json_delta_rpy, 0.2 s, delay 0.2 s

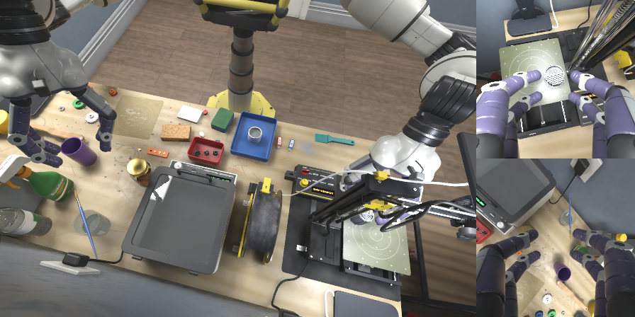R 895 -255 256, 42 9 -90, 68 -69 25, 80, tips 29 -52 235, 29 53 235, -29 52 235, -29 -52 235. L 834 538 101, 52 -13 -85, -24 -97 0, 67, tips 29 47 234, 29 -47 234, -29 -47 234, -29 46 235. Camera 1084 181 749, -44 -7 -90, -21 98 3

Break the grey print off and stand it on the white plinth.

{"right": {"position": {"x": -0.1, "y": -0.2, "z": 0.0}}, "left": {"position": {"x": 0.1, "y": -0.2, "z": 0.0}, "grip": 0.21, "thumb": {"thumb_x": 0.0, "thumb_y": -6.2, "thumb_z": 0.0}, "index": {"index_x": 0.0, "index_y": 5.6, "index_z": 0.0}, "middle": {"middle_x": 0.0, "middle_y": 6.1, "middle_z": 0.0}, "ring": {"ring_x": 0.0, "ring_y": -6.1, "ring_z": 0.0}}}
